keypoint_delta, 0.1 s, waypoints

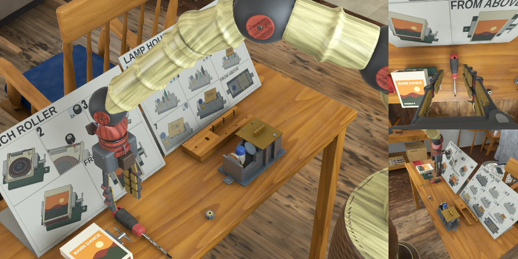R -214 1100 1002, -1 100 0, 70 1 72, 52. Base. Camera 1206, -3 67 75, 100 4 0

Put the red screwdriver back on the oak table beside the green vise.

R499462501489500487515500510 B500501500
